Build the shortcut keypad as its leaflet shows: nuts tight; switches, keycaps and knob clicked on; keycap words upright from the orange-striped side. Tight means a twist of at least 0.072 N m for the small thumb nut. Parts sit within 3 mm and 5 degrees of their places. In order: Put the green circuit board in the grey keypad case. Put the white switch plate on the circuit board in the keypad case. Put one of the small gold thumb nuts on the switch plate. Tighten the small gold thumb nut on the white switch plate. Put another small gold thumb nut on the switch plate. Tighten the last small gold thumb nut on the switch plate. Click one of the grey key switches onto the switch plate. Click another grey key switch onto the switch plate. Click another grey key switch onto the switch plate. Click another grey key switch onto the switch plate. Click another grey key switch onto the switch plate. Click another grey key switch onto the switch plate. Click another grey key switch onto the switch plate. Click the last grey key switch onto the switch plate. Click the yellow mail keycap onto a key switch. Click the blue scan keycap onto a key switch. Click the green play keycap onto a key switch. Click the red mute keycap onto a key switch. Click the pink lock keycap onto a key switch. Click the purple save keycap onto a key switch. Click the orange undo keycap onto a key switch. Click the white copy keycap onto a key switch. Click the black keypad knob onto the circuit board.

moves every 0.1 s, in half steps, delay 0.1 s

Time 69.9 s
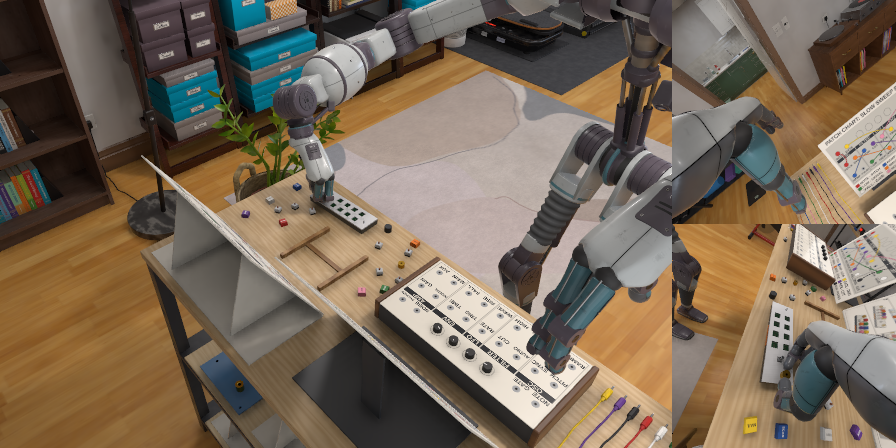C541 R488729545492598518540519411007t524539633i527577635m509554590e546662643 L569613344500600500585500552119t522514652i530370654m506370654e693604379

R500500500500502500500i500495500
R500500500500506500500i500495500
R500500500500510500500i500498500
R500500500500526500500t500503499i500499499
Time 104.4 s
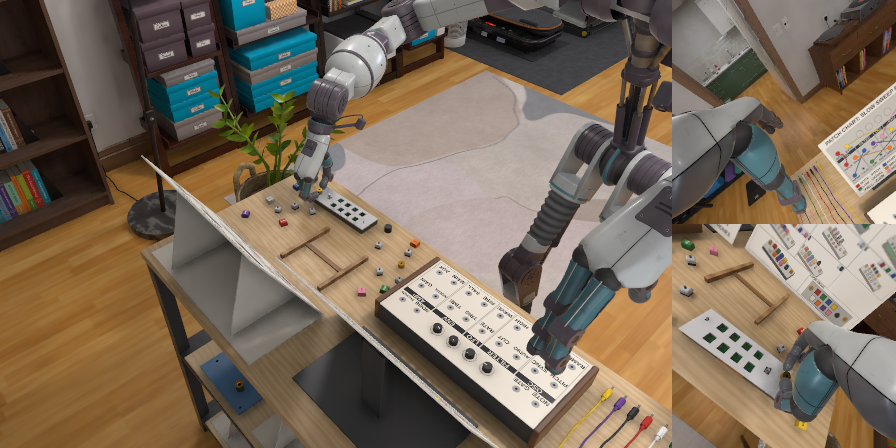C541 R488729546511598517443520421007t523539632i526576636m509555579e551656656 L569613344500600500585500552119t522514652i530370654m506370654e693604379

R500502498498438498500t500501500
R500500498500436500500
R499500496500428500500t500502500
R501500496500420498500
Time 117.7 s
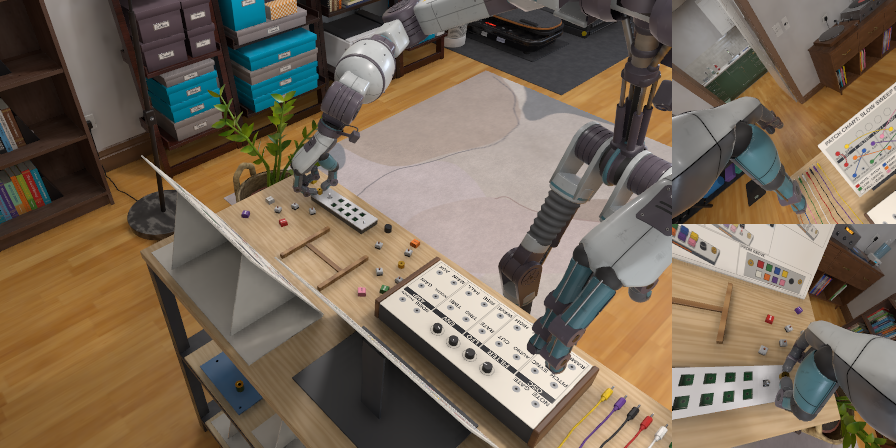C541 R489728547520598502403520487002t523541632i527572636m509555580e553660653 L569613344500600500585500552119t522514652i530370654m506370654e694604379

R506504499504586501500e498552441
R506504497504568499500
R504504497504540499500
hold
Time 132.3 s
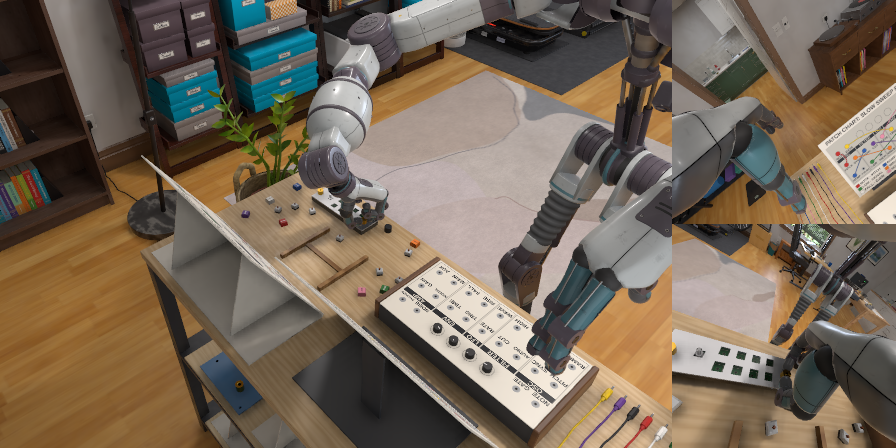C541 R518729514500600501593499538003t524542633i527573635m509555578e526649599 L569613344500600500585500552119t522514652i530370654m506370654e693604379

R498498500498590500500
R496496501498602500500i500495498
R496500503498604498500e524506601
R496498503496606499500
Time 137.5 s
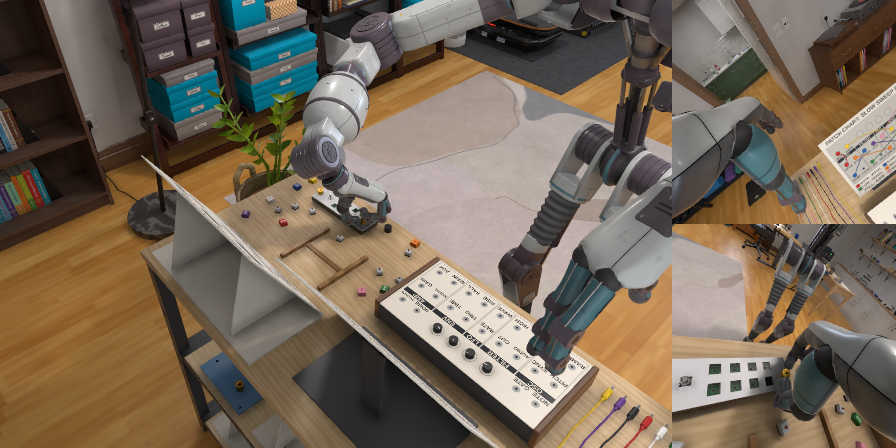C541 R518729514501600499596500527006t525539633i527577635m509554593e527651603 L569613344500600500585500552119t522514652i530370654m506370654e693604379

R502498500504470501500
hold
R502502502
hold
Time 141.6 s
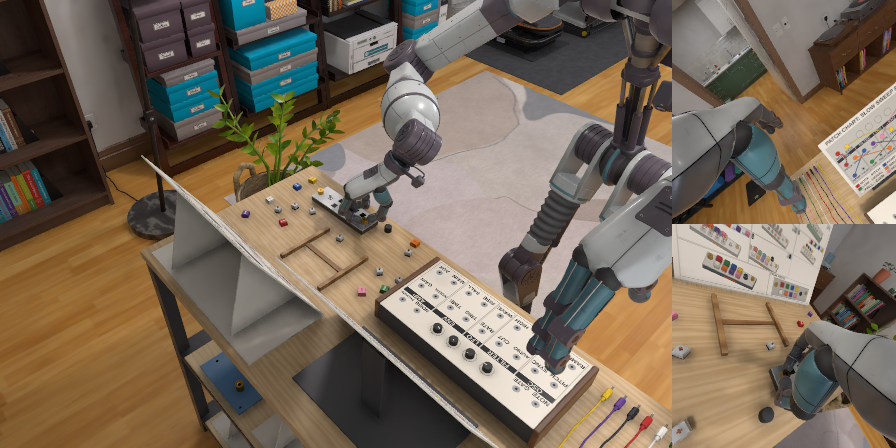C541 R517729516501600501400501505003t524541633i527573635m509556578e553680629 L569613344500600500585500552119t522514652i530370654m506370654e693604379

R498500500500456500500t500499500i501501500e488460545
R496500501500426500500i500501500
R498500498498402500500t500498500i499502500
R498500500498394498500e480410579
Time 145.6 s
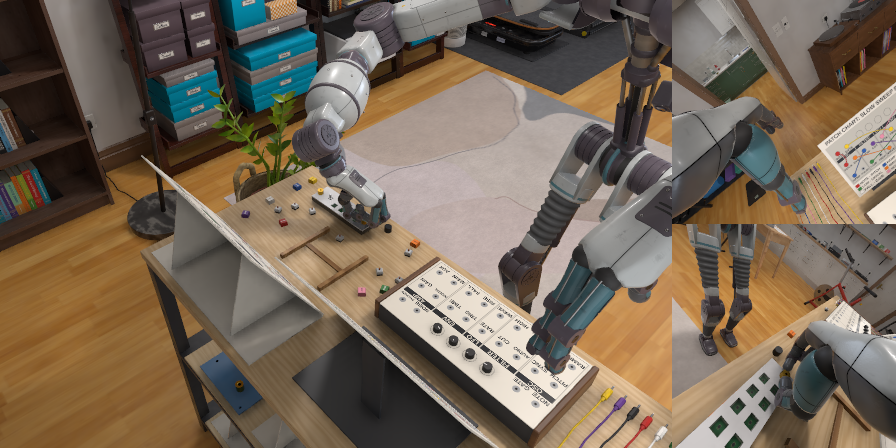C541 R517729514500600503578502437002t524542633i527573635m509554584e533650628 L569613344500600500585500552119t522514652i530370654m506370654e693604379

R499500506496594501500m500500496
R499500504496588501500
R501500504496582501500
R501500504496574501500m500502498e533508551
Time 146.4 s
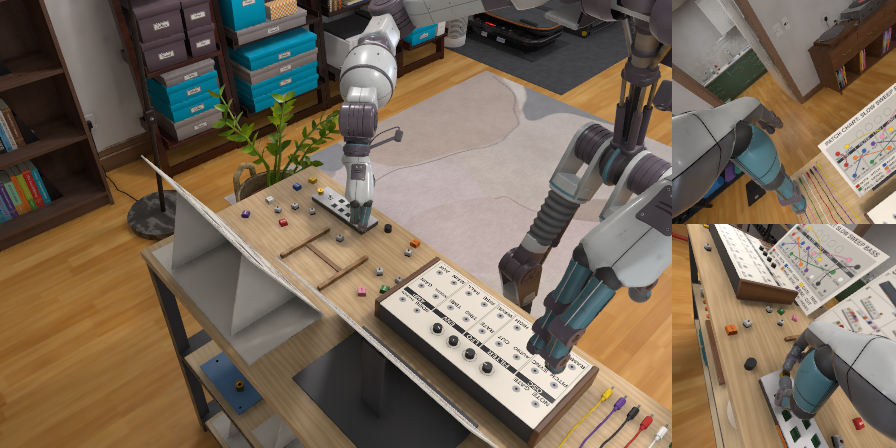C541 R516729515501600501476502403003t524542633i527573635m509556579e544651648 L569613344500600500585500552119t522514652i530370654m506370654e694604379

R503502504500574502500
R503500504500582502500
R503500504501592504500
R504502501503600504500
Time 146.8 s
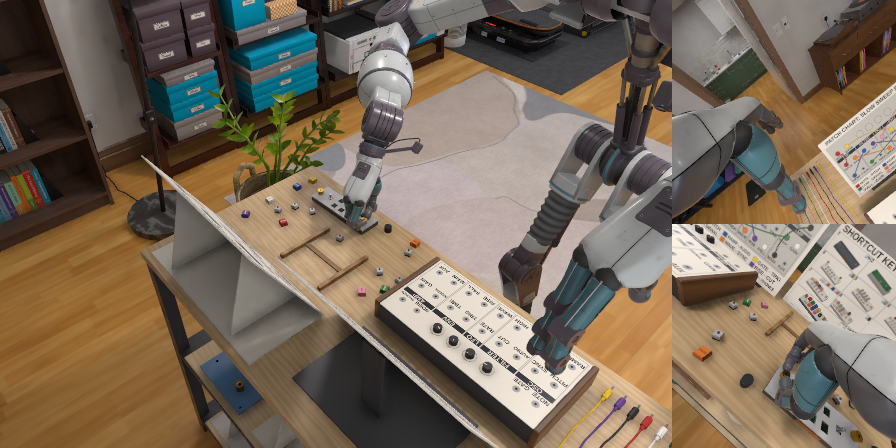C541 R516729516502600501436502424002t524542633i527573635m509556578e548658648 L569613344500600500585500552119t522514652i530370654m506370654e694604379

R504500501503602504500e522588427
R504500501503592504500
R504500499503578504500
R502500500504554501500
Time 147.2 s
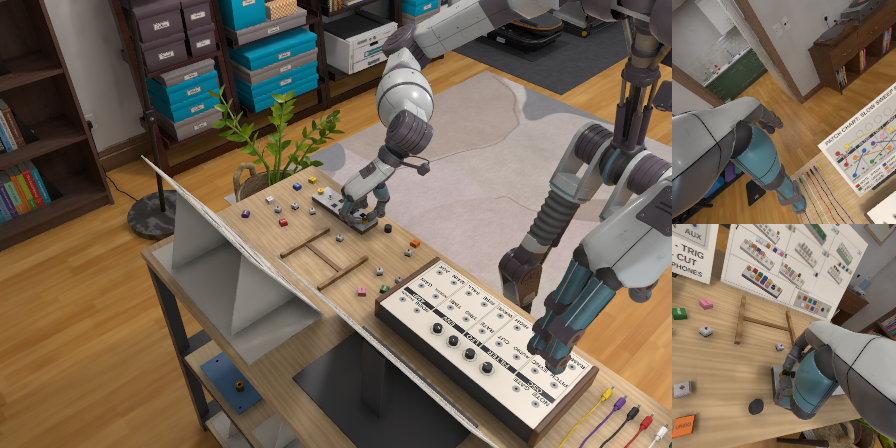C541 R517729516501600499402501481002t524542633i527573635m509556578e553675637 L569613344500600500585500552119t522514652i530370654m506370654e694604379

R502500500504526501500
hold
hold
hold
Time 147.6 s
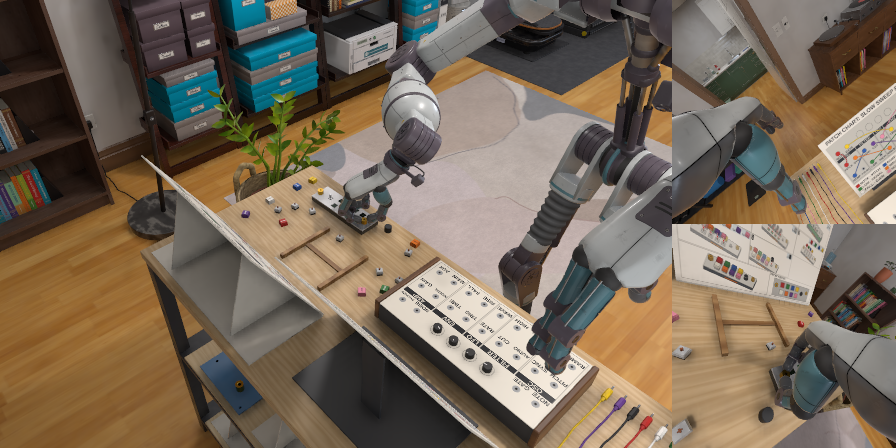C541 R517729516501600500400501505002t524542633i527573635m509556578e555681629 L569613344500600500585500552119t522514652i530370654m506370654e693604379

Rt501503499i500497499
R500500500500494500500t499500500i500499500
R500500500500474500500t500499500i500501500e489474528
R498500500500450500500t500499500
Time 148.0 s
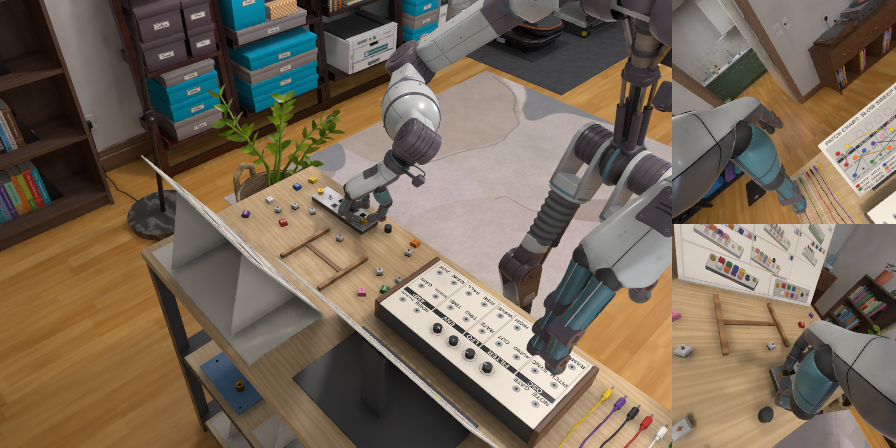C541 R517729516501600501400501498004t524541633i527574636m509556578e554679631 L569613344500600500585500552119t522514652i530370654m506370654e693604379

R496500501500420500500t500499500i500501500
R496500499498398500500t500499500i500501500e479414585
R496500499498392498500t500498500i500501500
R498498498497398496500
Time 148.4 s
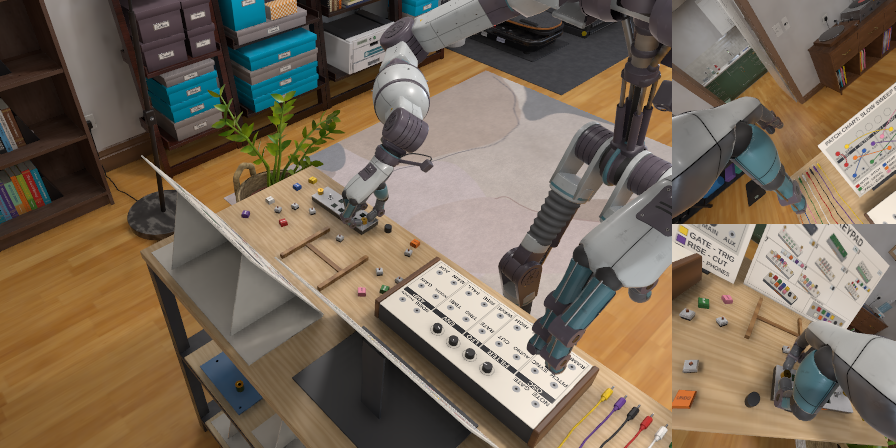C541 R517729516500600503421502439006t524540633i527576636m509556578e549664645 L569613344500600500585500552119t522514652i530370654m506370654e693604379

R498496498495408497500t500499500
R498498498495418497500t500501500
R498500498497426496500t500501500i500501500m500499504
R498498498497430496500m500499506
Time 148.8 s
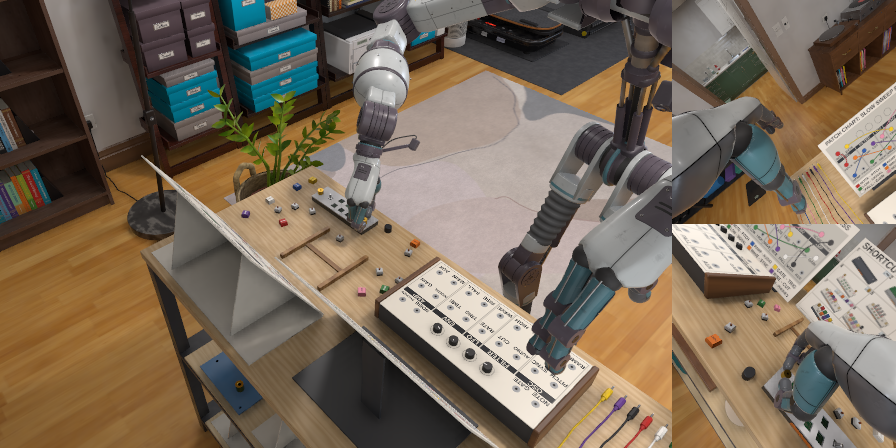C541 R517729515500600502463502407007t524539633i527576636m509556579e546654649 L569613344500600500585500552119t522514652i530370654m506370654e693604379

R498498498497432496500m500500507
R497498496497432496500m500500507
R499498496498430498500m500499507
R499498496500426498500i499500500m500499506
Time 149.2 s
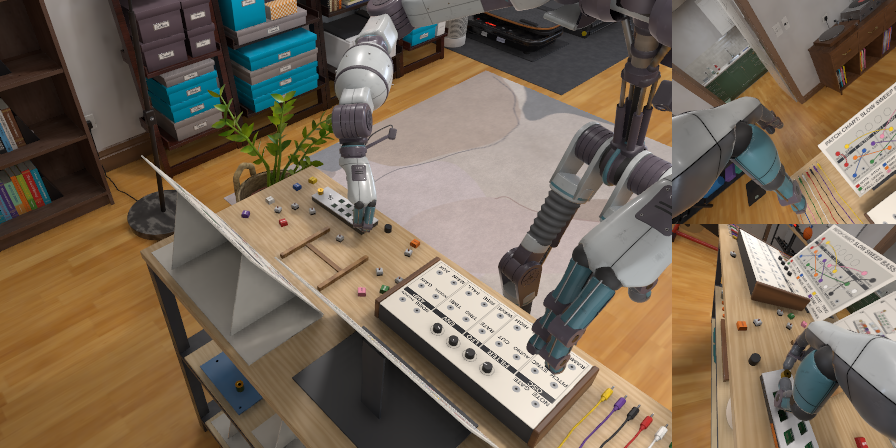C541 R516729515500600501510501401006t524540633i527577636m509555587e540649645 L569613344500600500585500552119t522514652i530370654m506370654e693604379

R501500496500420498500
R501498496502410498500m500500502e470512422
R503500495502400498500
R503498493502390498500
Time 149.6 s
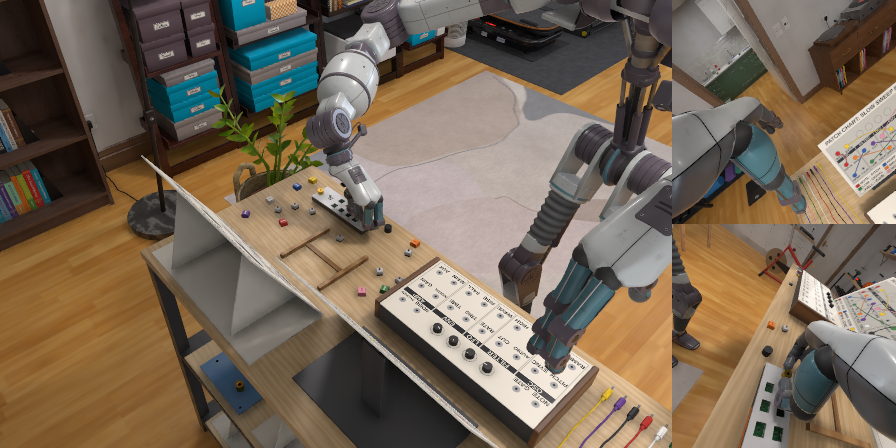C541 R516728514499600500570500429006t524540633i526577636m509554592e534651630 L569613344500600500585500552119t522514652i530370654m506370654e693604379

R505502495504384497500m500500501e463504383
R504498497504382499500
R504496497504384499500
R506498499504398499500e479486406
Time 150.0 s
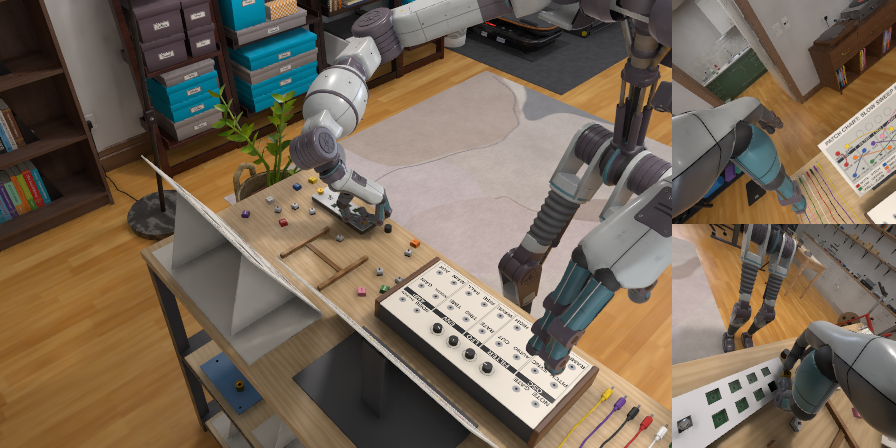C541 R517729514500600499600500502006t524540633i526577636m509554593e528651609 L569613344500600500585500552119t522514652i530370654m506370654e693604379

R504498499504420501500
R500498500504452501500
hold
hold
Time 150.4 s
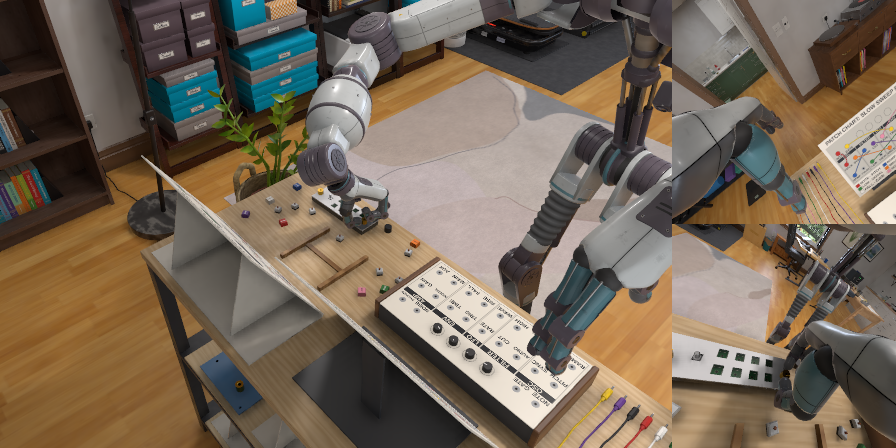C541 R518729514501600500592499539006t524540633i526577636m509554593e526649599 L569613344500600500585500552119t522514652i530370654m506370654e693604379

hold
R502500500t500501500i500498500
R502500500500502500500t500505500i501495500
R502500500500506500500t500501500i501495500
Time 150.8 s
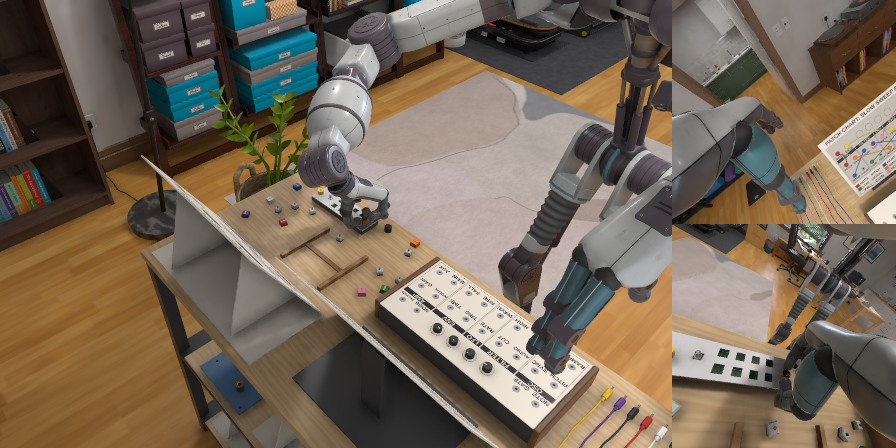C541 R518729514501600501592499539004t524540634i526575636m509554593e526649599 L569613344500600500585500552119t522514652i530370654m506370654e693604379

R500500500500514500500t500499500i501495500
R500500500500532500500t500501499i500498499
R498500500500552500500t501505498i500497498m500500497
R496500501500574500500t501508497i501495497m500499496e511506561
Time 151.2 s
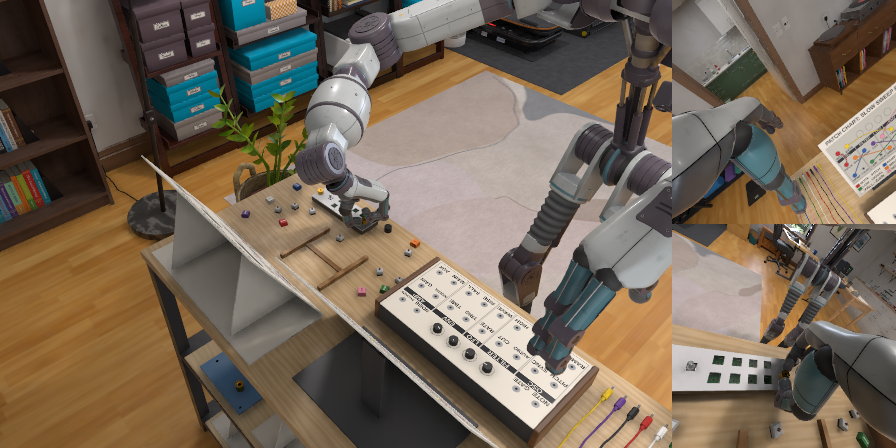C541 R518728514500600501598499518004t524540634i527573636m509554592e527651603 L569613344500600500585500552119t522514652i530370654m506370654e693604379

R496502503498590500500
R496500503498598500500t502508497i501495497m500500496
R496498503498600500500m500500496e528500601
R496498503498602500500m500500496
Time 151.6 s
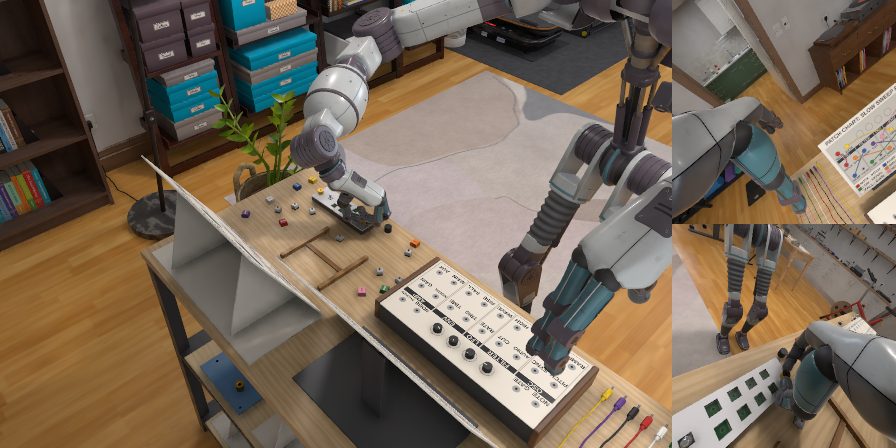C541 R517729514500600502589501455002t523541633i527572635m509554587e531652620 L569613344500600500585500552119t522514652i530370654m506370654e693604379

R497500505496602501500i501495498m500500496
R499500504496598501500e532486598
R499500504496592501500m500500496
R501500504496586501500
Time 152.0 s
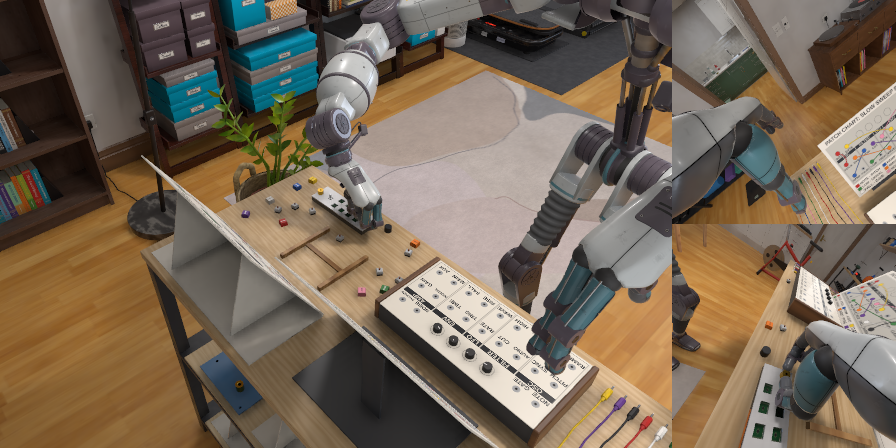C541 R516729514501600503540502408001t524542633i527573635m509554583e537649638 L569613344500600500585500552119t522514652i530370654m506370654e693604379

R501498504496578501500m500501497e531498559
R503498504496572503500e535512547
R503500504496568503500
R503500504498568502500m500501498
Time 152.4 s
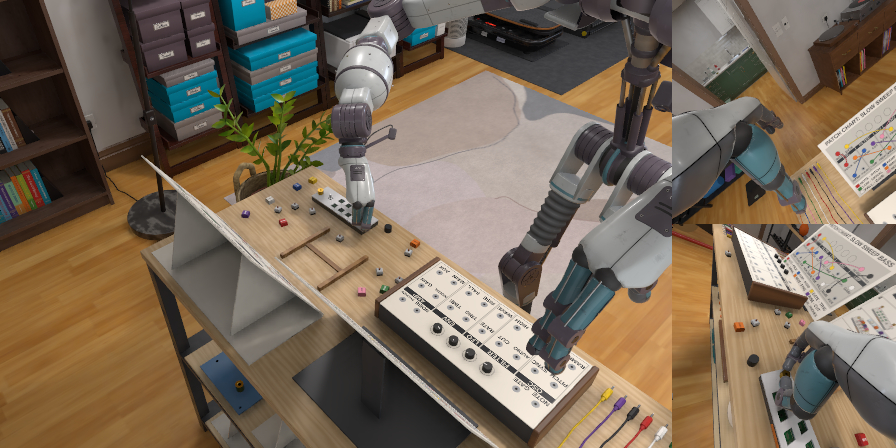C541 R516729515501600502489502401002t524542633i527573636m509555580e543650647 L569613344500600500585500552119t522514652i530370654m506370654e694604379

R503500504498568502500
R502500502500572502500
R502500502500578502500
R502500502501586504500
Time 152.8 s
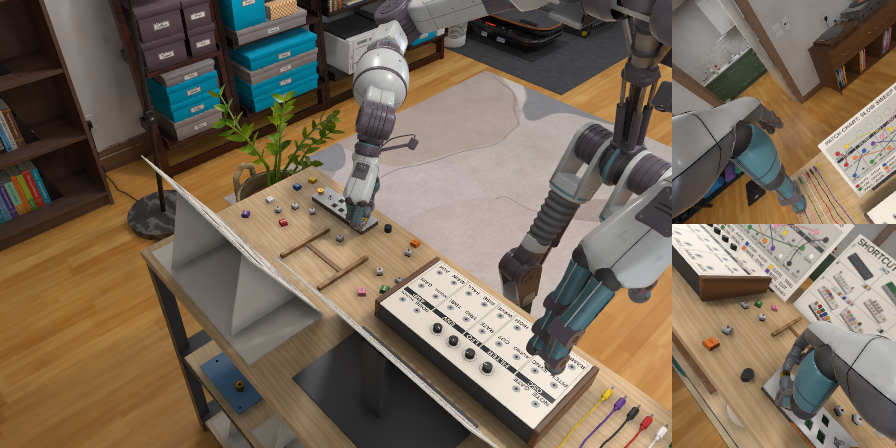C541 R516729516502600501442502418002t524542633i527573636m509556578e548658649 L569613344500600500585500552119t522514652i530370654m506370654e694604379

R504500501501594504500
R504500501501600504500e524584441
R504500501503600504500
R504498499503588504500
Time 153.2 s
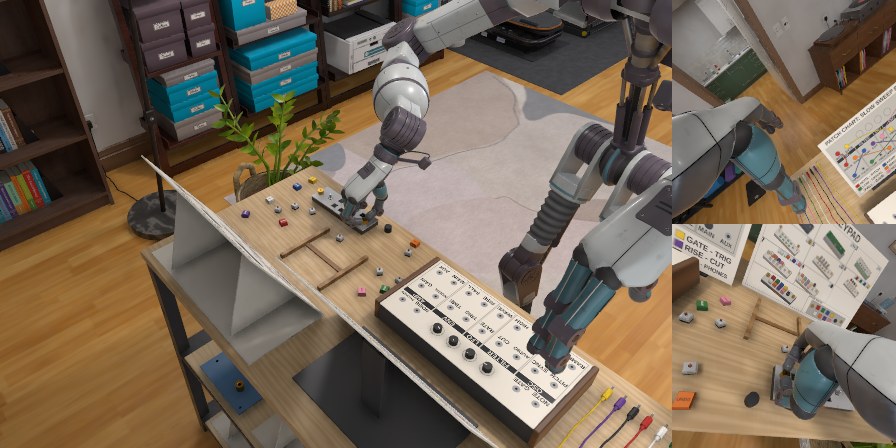C541 R517729516501600500404501472002t524542633i527573636m509556578e553674639 L569613344500600500585500552119t522514652i530370654m506370654e693604379

R504500499502570502500
R502500500504542501500
hold
hold
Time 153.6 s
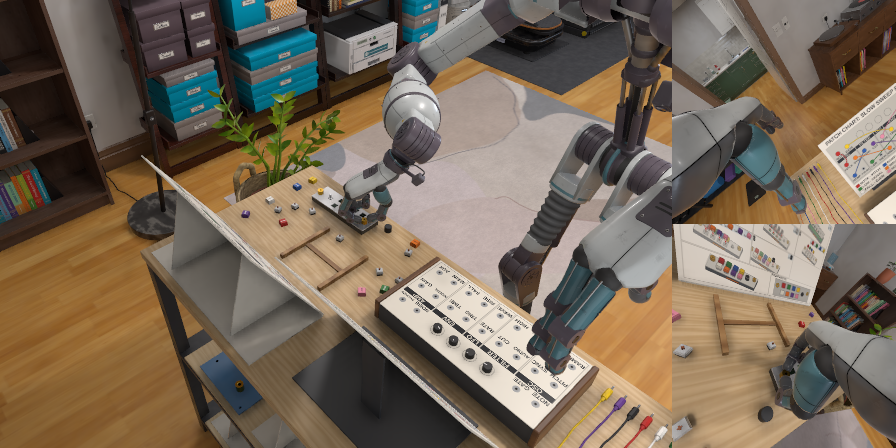C541 R517729516501600500400501505002t524542633i527573636m509556578e556683629 L569613344500600500585500552119t522514652i530370654m506370654e693604379

Rt501504499i500495498
Rt501502499i500497498
Rt500501500i500499500
R500500500500494500500t500500499i501500500
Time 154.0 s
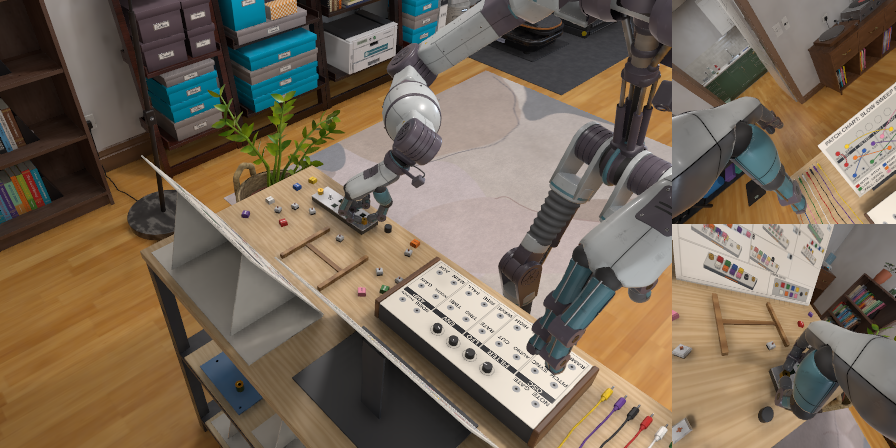C541 R517729516501600501400501505003t524542633i527574636m509556578e556683628 L569613344500600500585500552119t522514652i530370654m506370654e693604379

R500500500500476500500i500501500e488476526
R498500500500454500500t500499500
R496500499500424500500i500501500
R498500498498400498500t500498500i500502500e479414587
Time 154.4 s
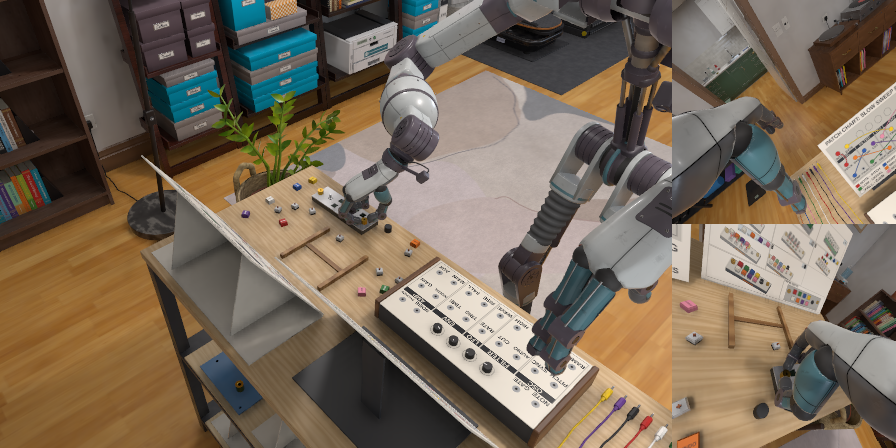C541 R517729516500600502402501483005t524541633i527575636m509556578e554679633 L569613344500600500585500552119t522514652i530370654m506370654e693604379

R498498500498394498500
R496496501496398499500
R497498496495406497500m500499505
R495498497495416497500m500499507
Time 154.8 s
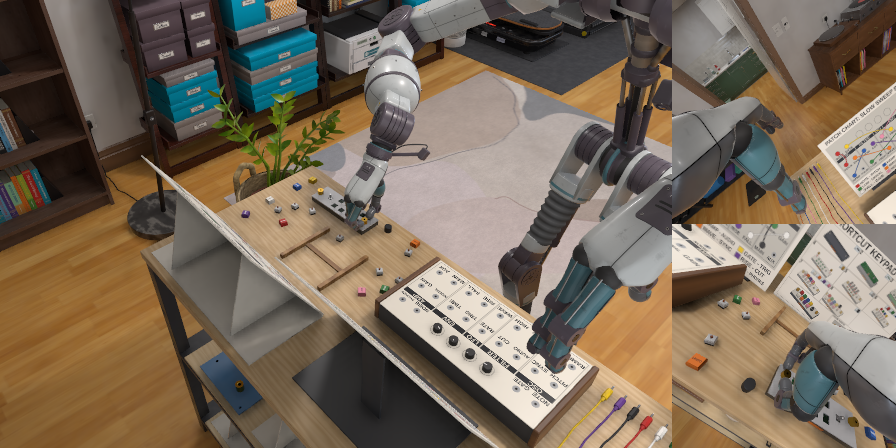C541 R517729516499600503438502422007t524539633i527577636m509556578e549662647 L569613344500600500585500552119t522514652i530370654m506370654e693604379

R497498496497424496500m500500507
R498498498497428496500t500501500m500500507
R498498498497432496500m500500507
R497498496497432496500
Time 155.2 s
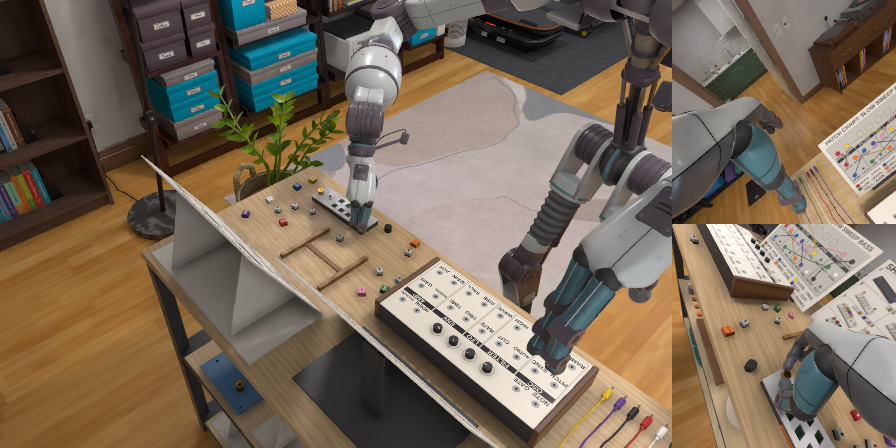C541 R516729515499600502491502400006t524539633i527577636m509554589e542650647 L569613344500600500585500552119t522514652i530370654m506370654e693604379

R501500496499430496500m500500504
R501498496500426498500
R501500496500420498500
R501500496502408498500
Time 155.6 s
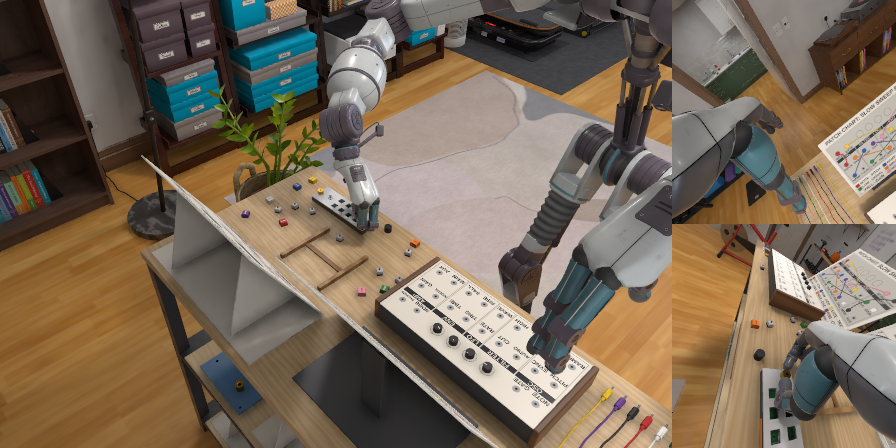C541 R516729515499600501535501406006t524540633i527577636m509554592e539650642 L569613344500600500585500552119t522514652i530370654m506370654e693604379

R503500495502396498500e464510403
R505498495502388498500
R503498495502384498500
R505500495504382499500e466498380
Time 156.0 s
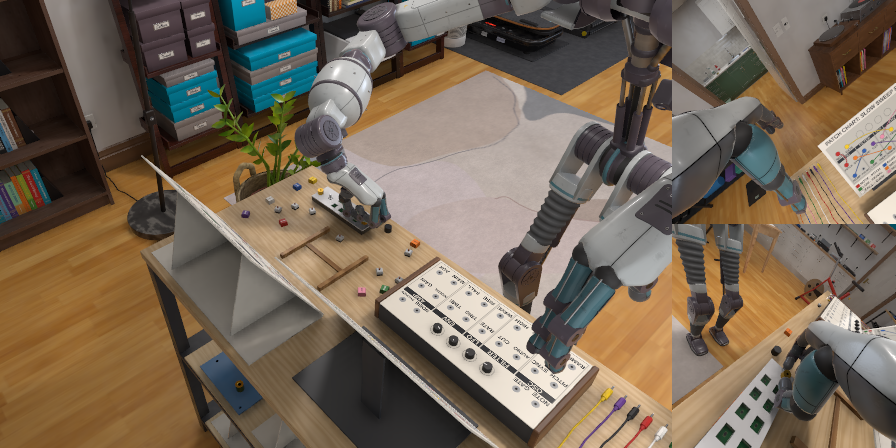C541 R517729514500600499593500463006t524540633i527577636m509554593e532653619 L569613344500600500585500552119t522514652i530370654m506370654e693604379

R506500497504384501500
R504496497504400501500
R504498499506420499500
R502498500506452499500t501500501e488488455
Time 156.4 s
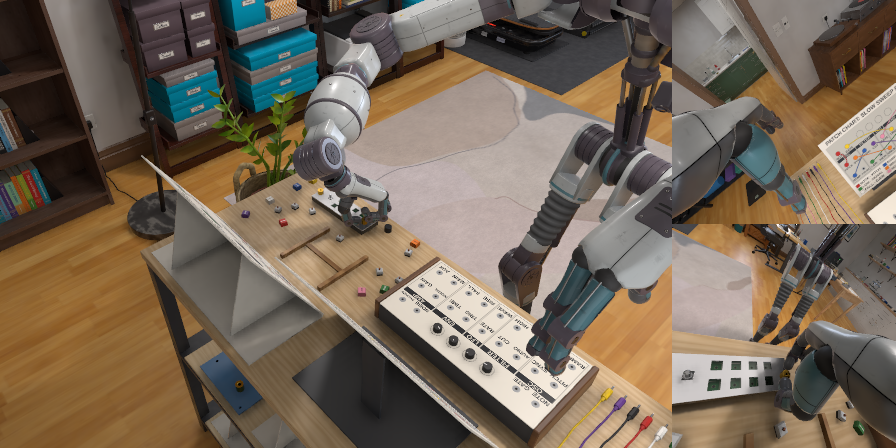C541 R518729514501600499595500531006t524540633i527577636m509554593e527651602 L569613344500600500585500552119t522514652i530370654m506370654e693604379

R502500500504480501500
hold
hold
Ri500498500
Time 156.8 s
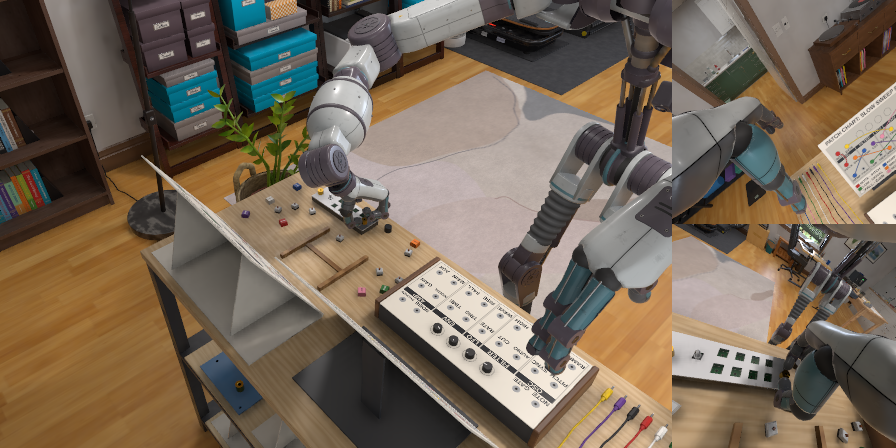C541 R518728514500600501592500540006t525539634i527577636m509554593e526650599 L569613344500600500585500552119t522514652i530370654m506370654e693604379

R500500500500504500500i500494499
R500500500500508500500
R500500502500514500500i501495500
R498500500500530500500t500502499i500499499
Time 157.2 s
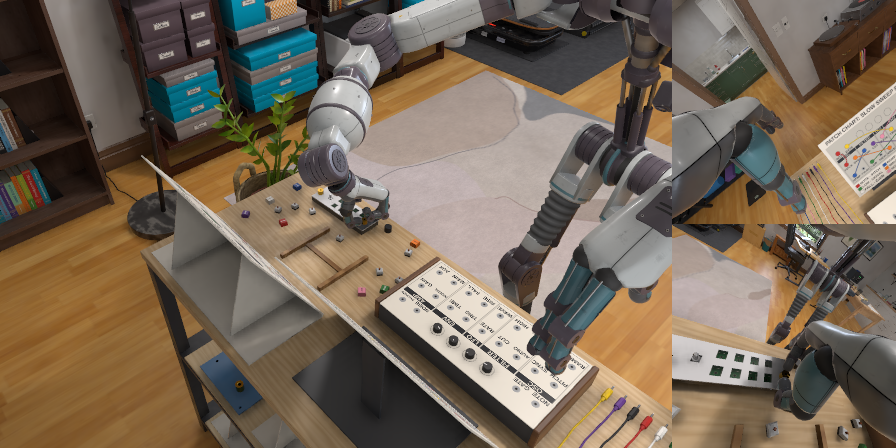C541 R518729514500600501594500535004t525539634i527573636m509554593e526651600 L569613344500600500585500552119t522514652i530370654m506370654e693604379

R498500498500550500500t500505498i500498498m500500497
R496502501500574500500t501508497i501496497m500499496
R496500501498590500500t501507497i501495497e518506580
R496500503498598500500i501494498m500500496
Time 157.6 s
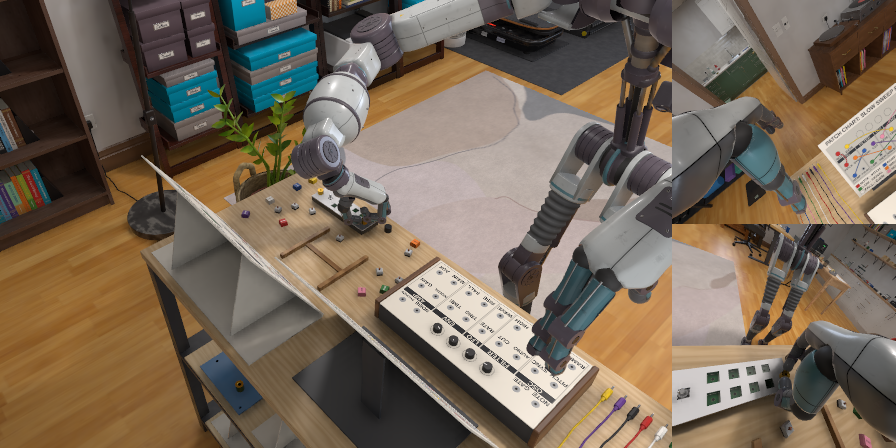C541 R517729514500600502600500497002t524541633i527573635m509554590e528652606 L569613344500600500585500552119t522514652i530370654m506370654e693604379

R496498503496600501500m500500496
R497500505496602499500m500500496e531498604
R497500505496602499500m500500496
R497500505496598501500
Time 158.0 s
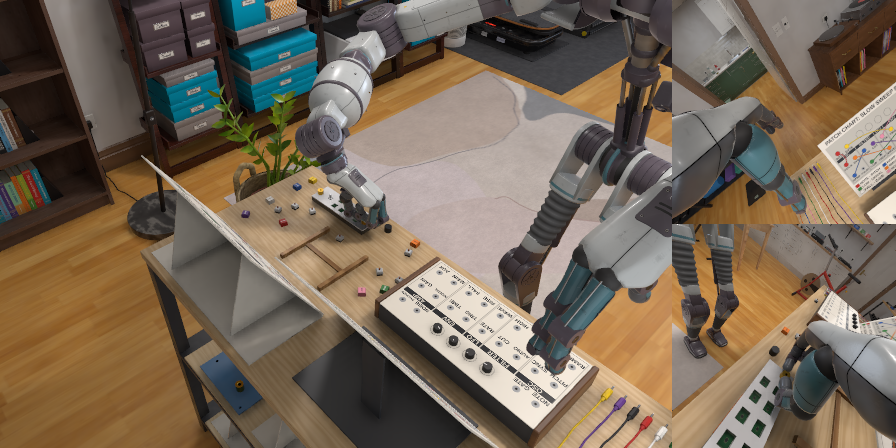C541 R517729514501600503568502427002t524541633i527572635m509554584e534652629 L569613344500600500585500552119t522514652i530370654m506370654e694604379

R499500504496594501500m500500496
R499500504496584501500e525480571
R501500504496576503500m500501497
R501500504496570503500
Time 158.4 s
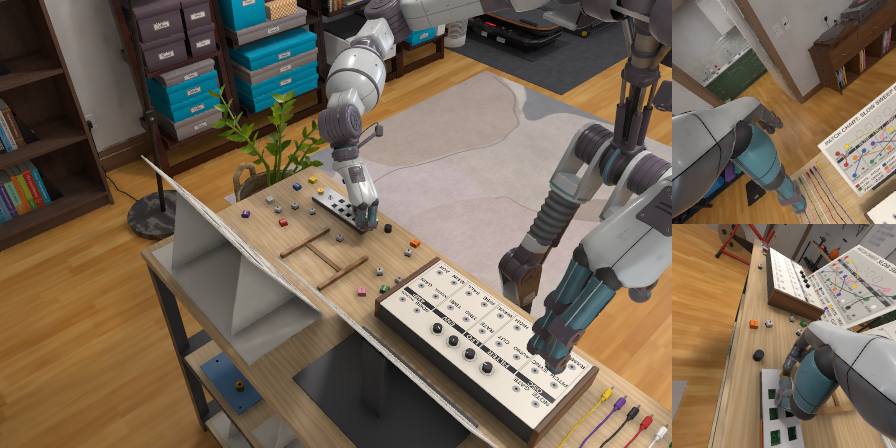C541 R516729515501600502521502402002t524541633i527573635m509554581e538650641 L569613344500600500585500552119t522514652i530370654m506370654e693604379

R501500504496568501500
R503500504498568500500m500501499
R503500504498568502500
R503500504500572502500
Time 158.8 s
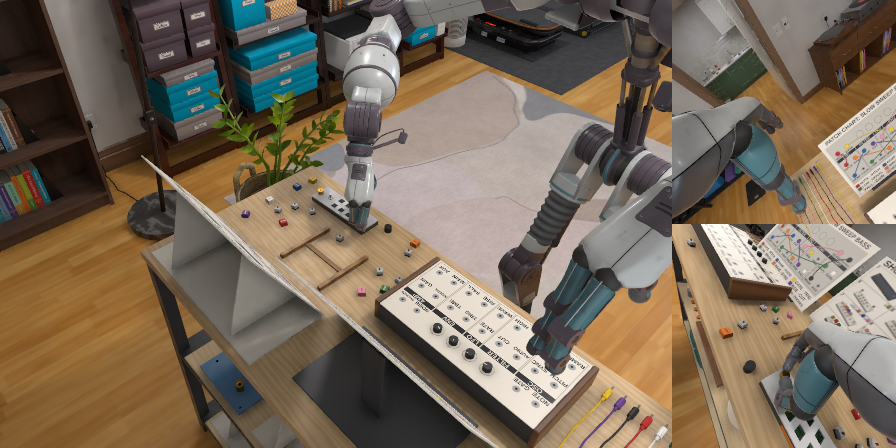C541 R516729515501600501473502404003t524541633i527573635m509556579e543650648 L569613344500600500585500552119t522514652i530370654m506370654e693604379

R503500504500576502500
R505500503500586502500
R505500503501594504500e526572465
R504500501501600504500
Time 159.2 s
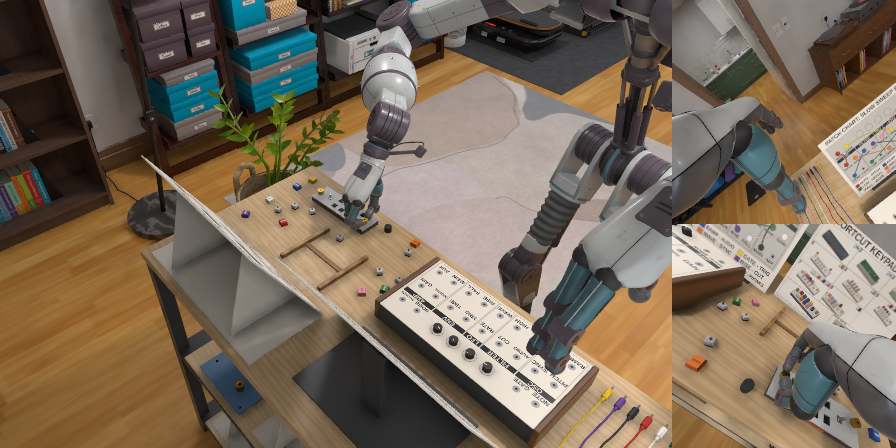C541 R517729516502600501420502440003t524542633i527573636m509556579e549663646 L569613344500600500585500552119t522514652i530370654m506370654e693604379

R504500501503600504500
R504500501503588504500e516578420
R504500499503572504500
R504500499504544501500
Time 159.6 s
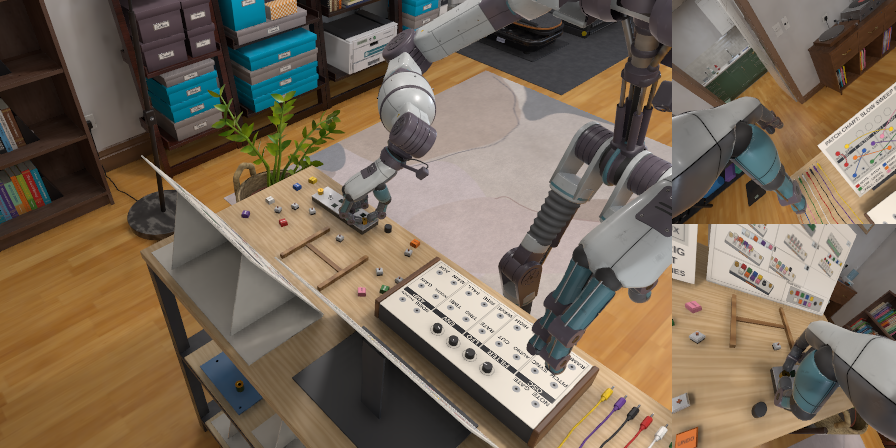C541 R517729516501600499400501496003t524541633i527572635m509556579e553678632 L569613344500600500585500552119t522514652i530370654m506370654e693604379

R502498500504520501500
hold
hold
R502500498500498500500t501505499i501495497
